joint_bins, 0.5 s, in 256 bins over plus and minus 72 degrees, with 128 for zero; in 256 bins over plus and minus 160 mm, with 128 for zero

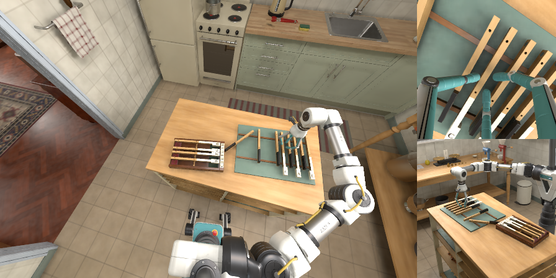R joints 108 58 -93 64 -88 95 -80, 652 -443 61, 0 0 -100, -6 -100 0, 27, tips 0 -20 199, 17 10 200, -17 10 199. Torso joints 225. Base. Camera 186 -3 908, 47 5 -88, 10 -99 -1

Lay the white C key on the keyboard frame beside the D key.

125 128 128 129 128 125 128 24 128 132 128 123 125 128 131 126 128 128 128 128 128
